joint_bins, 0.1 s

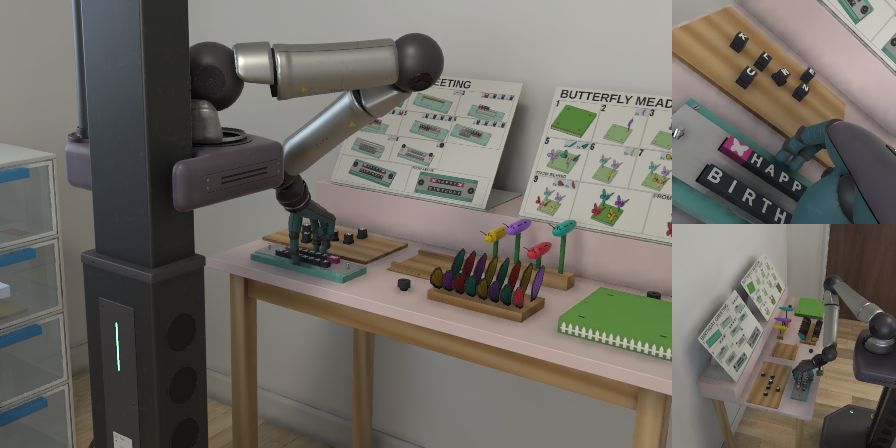R joints 44 86 39 132 11 -65 -58, 388 47 29, 3 1 -100, 100 1 3, 65, tips 15 6 125, 24 86 126, 6 87 126, -10 40 64, -22 40 58. Torso joints 770. Base. Camera -1005 -1055 589, 77 57 -27, 60 -80 2

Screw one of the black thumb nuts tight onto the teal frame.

128 125 130 130 131 128 128 173 128 128 128 128 128 128 128 128 128 128 128 128 128 128 128 128 128 128 128
